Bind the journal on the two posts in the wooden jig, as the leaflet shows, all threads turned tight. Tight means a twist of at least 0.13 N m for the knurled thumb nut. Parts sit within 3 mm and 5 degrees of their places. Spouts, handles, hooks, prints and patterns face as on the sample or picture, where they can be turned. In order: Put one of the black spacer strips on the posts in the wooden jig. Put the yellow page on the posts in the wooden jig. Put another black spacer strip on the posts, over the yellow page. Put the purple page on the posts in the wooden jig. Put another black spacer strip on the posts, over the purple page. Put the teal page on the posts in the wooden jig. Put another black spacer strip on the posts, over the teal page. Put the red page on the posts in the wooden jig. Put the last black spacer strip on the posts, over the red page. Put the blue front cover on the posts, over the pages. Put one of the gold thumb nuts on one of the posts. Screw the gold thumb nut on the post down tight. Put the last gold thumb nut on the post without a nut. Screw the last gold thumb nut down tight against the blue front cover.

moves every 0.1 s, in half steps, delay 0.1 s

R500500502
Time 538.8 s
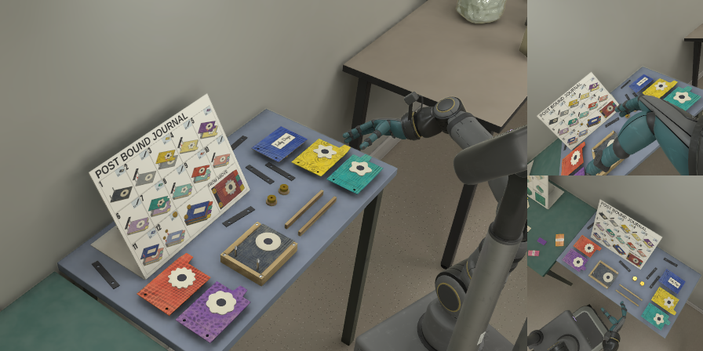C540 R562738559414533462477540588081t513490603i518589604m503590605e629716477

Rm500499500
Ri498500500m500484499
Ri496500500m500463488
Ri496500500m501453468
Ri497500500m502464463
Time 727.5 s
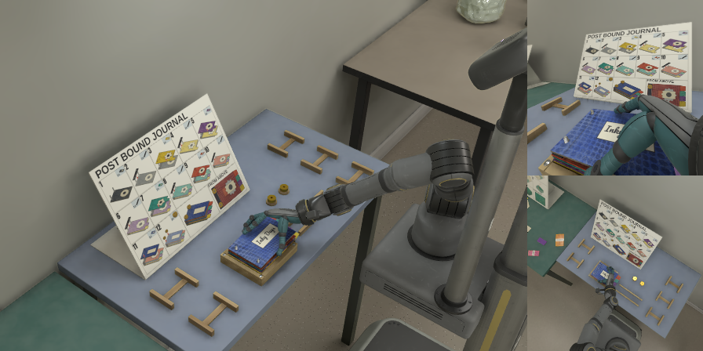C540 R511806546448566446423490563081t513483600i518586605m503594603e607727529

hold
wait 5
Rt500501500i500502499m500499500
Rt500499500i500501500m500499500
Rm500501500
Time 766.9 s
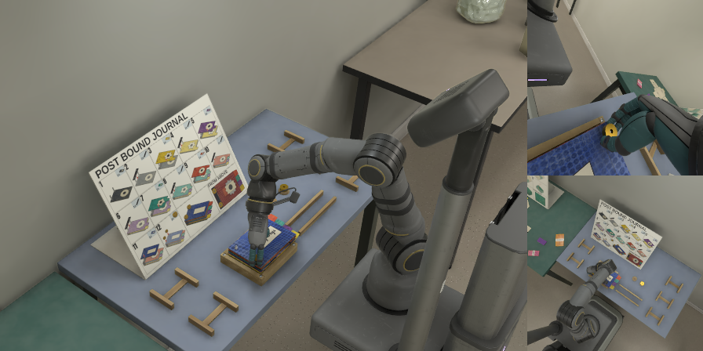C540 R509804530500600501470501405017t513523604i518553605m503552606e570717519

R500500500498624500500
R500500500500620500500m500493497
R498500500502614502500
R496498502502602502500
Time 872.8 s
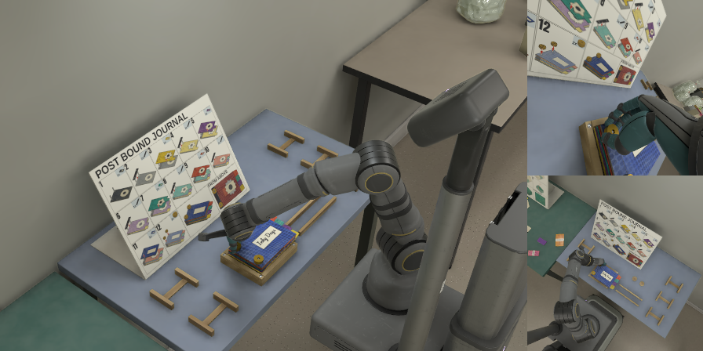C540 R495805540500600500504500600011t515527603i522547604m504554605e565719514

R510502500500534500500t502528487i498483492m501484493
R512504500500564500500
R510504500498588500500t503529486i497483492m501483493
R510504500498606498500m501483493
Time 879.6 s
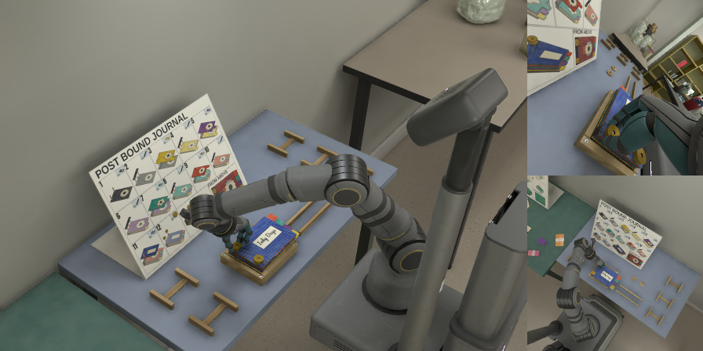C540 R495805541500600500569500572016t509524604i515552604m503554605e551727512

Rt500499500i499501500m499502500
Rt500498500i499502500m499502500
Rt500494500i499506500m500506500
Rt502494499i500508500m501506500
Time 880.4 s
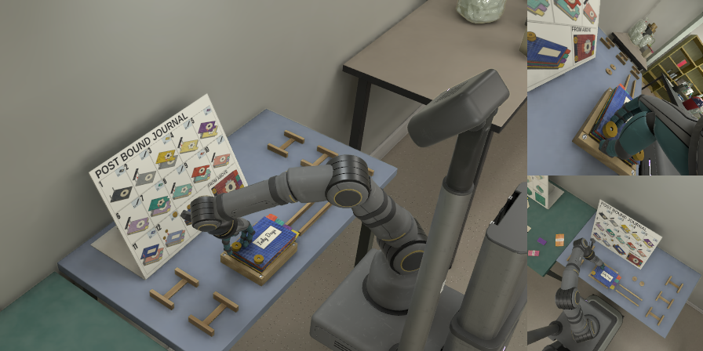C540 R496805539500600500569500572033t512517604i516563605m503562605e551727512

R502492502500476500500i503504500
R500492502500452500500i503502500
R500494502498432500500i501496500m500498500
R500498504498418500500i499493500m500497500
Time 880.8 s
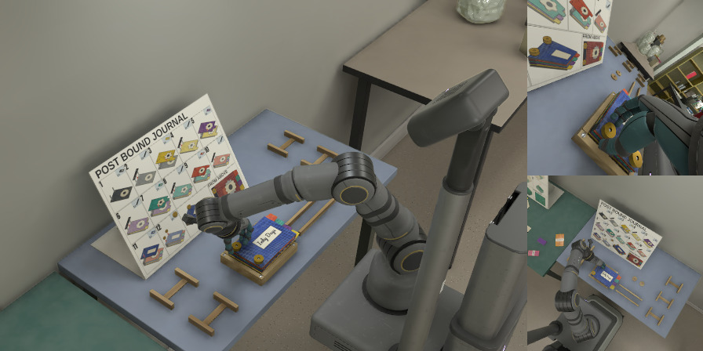C540 R496804540500600500555500584034t512518605i519567605m504563606e554725512

R502500502500416500500
R498502502500432500500
R496506500500452500500
R496506502500474500500
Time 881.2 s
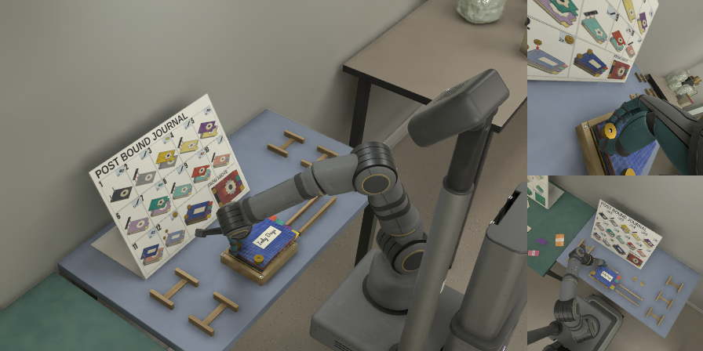C540 R496804540500600500512500599030t512518605i518561605m504560605e563720514

hold
R500500502
Rt500504500i500497500m500497500
Rt500506500i500495500m500495500
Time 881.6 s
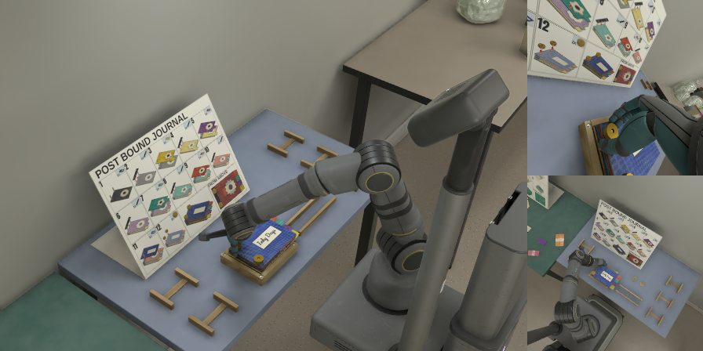C540 R495805540500600500504500600029t512518605i518560605m504560605e565719514

Rt500506500i500495500m500495500
Rt500506500i500495500m500495500
Rt500506500i500495500m500499500
Rt500501500i500495500
Rt501508498i500496499m500497499
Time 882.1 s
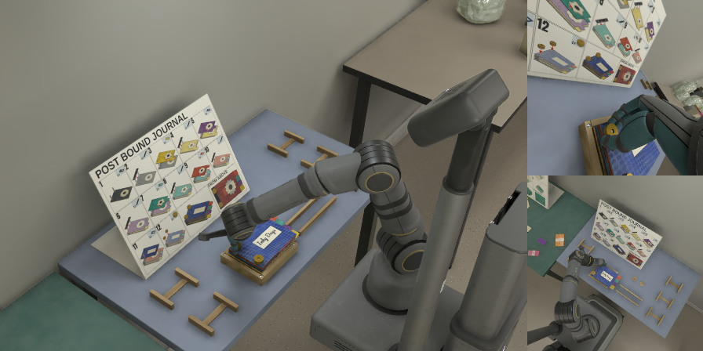C540 R495805540500600500504500600019t513524605i518555605m504556606e565719514

Rt502520492i499488495m500492497
Rt503530486i499482492m500489495
Rt502524490i499486494m500491496
Ri499486495m500490497
hold
Rt502524489i499485494m501489496
Rt503527487i499483493m501488495
Rt504530486i499481492m501487495
Rt504532484i500480491
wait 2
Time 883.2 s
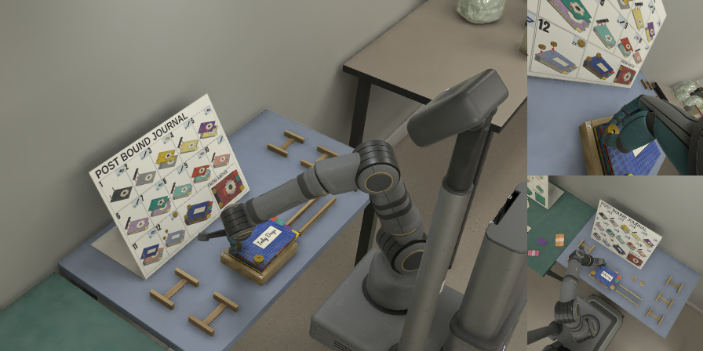C540 R495805540500600500504500600014t513527604i516553605m504555605e565719514

R502500502500510500500t502527488i497485494m500489496
R504502504500524500500
R504502502500546500500
R504502502500562500500t503529486i498483493m500488495
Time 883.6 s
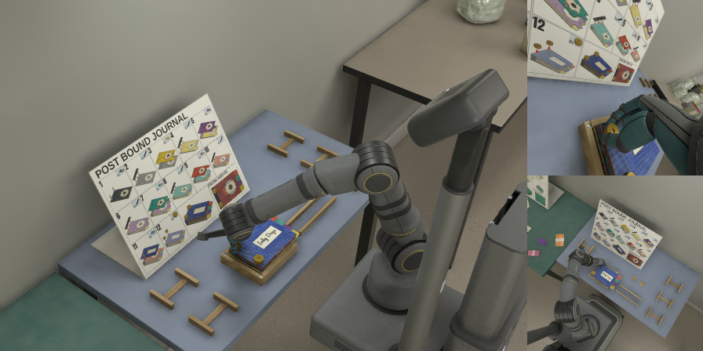C540 R495805540500600500509500600014t513527604i519552605m504555605e564720514

R506502502500550500500t505532484i499481492m500486494
Rt507532484
R508502500498510500500t509532484
Rt509532484i494485493
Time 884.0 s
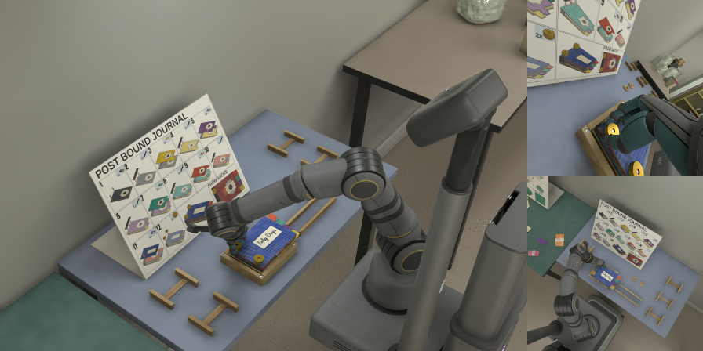C540 R495805540500600501535499594013t509527604i521550604m503556605e558723512

hold
R502500502500504500500
R506502500500520500500
R506502500500536500500
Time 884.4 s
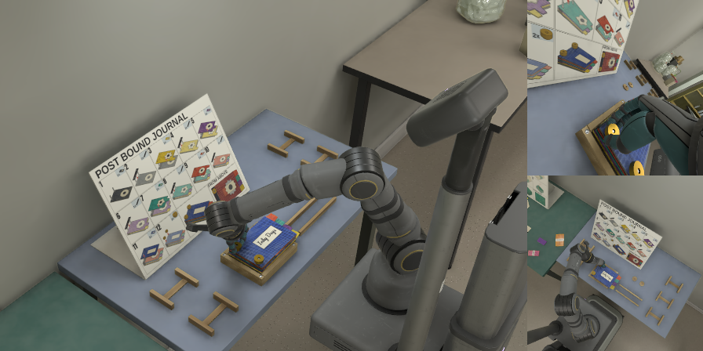C540 R495805540500600500538500593013t509527604i518551605m502555605e558723513

R508502498500534498500t512532484i499482492
R508502498
hold
hold
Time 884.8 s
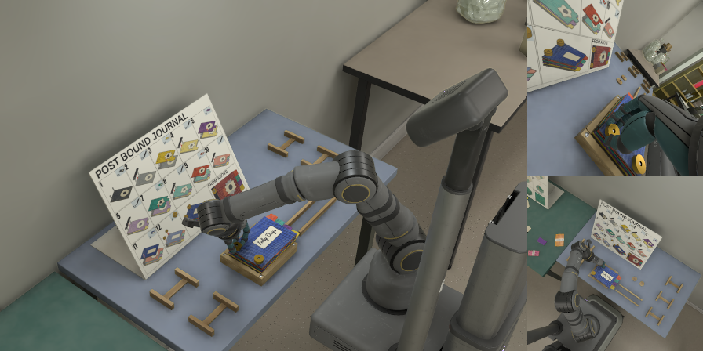C540 R495805540500600501552499585013t508527604i520550605m503555605e555725512

R506502500498502500500
R506502500498506500500t513532484i497482492
R506502500498524500500
R504500500500540500500
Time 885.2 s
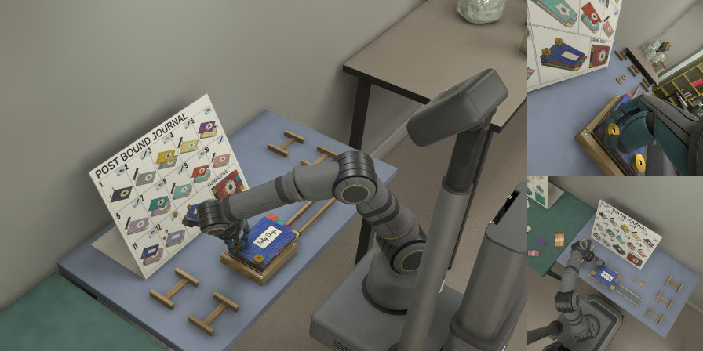C540 R495805540500600500553500585012t509528604i522549604m503555605e555725512

R502500502500536500500t512532483i491483491
hold
hold
Rt515532483i495481491
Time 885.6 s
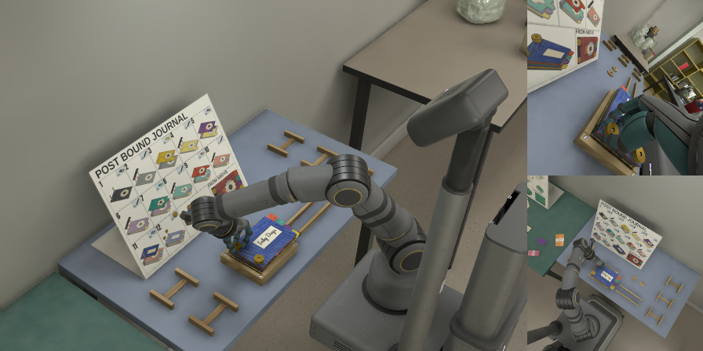C540 R495805540500600500567500574012t509528604i521550605m503555605e551727512

hold
Rt512526489i496484493m501490496
Rt503509498i496495498m500496499
Rt498499500i498500500m500501500
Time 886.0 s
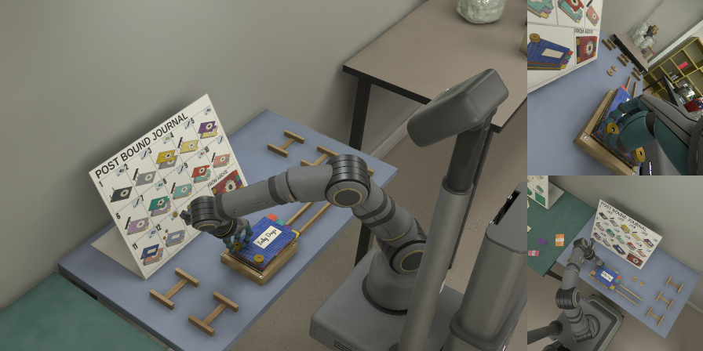C540 R495805540500600500568500573012t511528604i522550605m503555605e551727512

Rt499499500i500501500
R504502498t500499500i500501500m500502500
Rt500498500i500502500m500503500
Rt501493499i500506500m500506500
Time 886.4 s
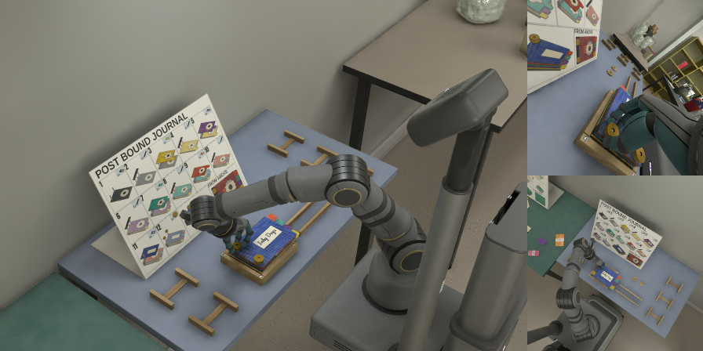C540 R495805540500600500568500573017t509525604i521552605m502556605e551727512

Rt503492500i499509500m501509500
Rt503495500i498510500m501509500
Ri496509500m501507500
Rt502500500i496507500
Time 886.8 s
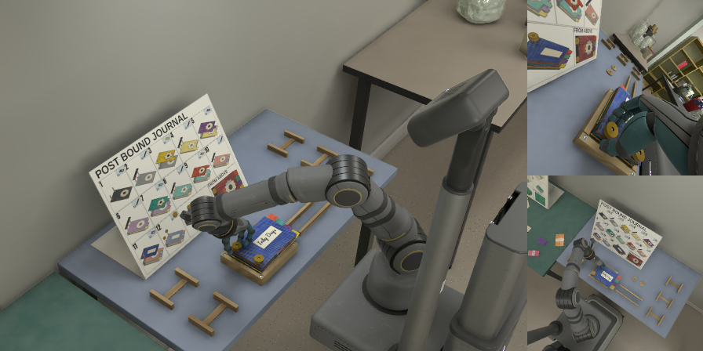C540 R495805540500600500568500573031t511518604i520560605m503564605e551727512

R500496502500490500500i496505500
R502490502500476500500i498503501m501501501
R502490502498452500500i500500501m500498501
R502494502498432500500i502496500m500495500
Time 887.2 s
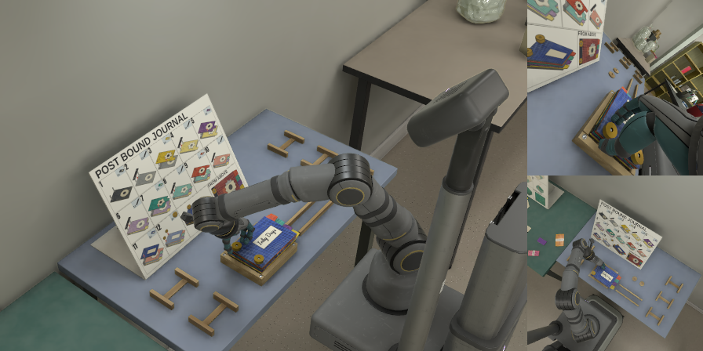C540 R496804540500600500562500579036t513518604i516566605m504567605e552727512

R500498502500420500500i502495500m500494500
R500500502500418500500m500495500
R496502502500434500500
R494506504500452500500i500499500
